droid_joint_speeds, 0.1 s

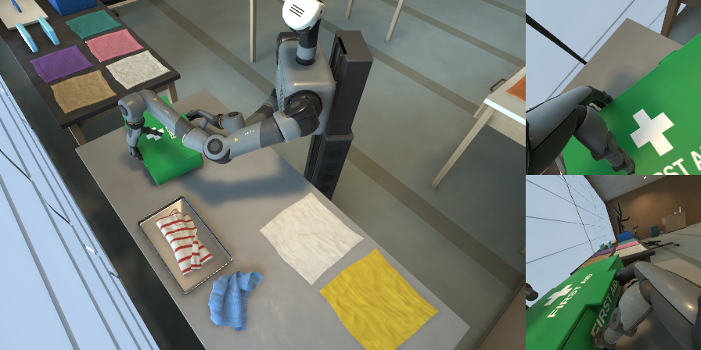R joints -1 11 -51 108 -63 -80 140, 509 -59 70, 82 22 -53, 34 -93 16, 96, tips 16 -11 121, 29 105 124, 6 105 125, -18 105 121. L joints 65 22 -45 65 54 -98 70, 660 56 97, -47 -24 -85, -77 -37 53, 96, tips 17 13 122, 29 -107 123, 6 -107 124, -18 -106 121. Torso joints 631. Base. Camera 293 1003 1106, -7 -60 -80, -100 7 3

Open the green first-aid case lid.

[0.01, 0.00, 0.01, -0.01, 0.01, 0.01, 0.00, 0.00, 0.000, 0.000, 0.000, 0.000, 0.000, 0.000, 0.000, 0.000, 0.000, 0.000, 0.000, 0.000, 0.01, -0.03, -0.02, -0.06, -0.01, 0.04, -0.02, 0.08, 0.000, 0.000, 0.000, 0.000, 0.000, 0.000, 0.000, 0.000, 0.000, 0.000, 0.000, 0.000, 0.000, 0.000, 0.000, 0.00]
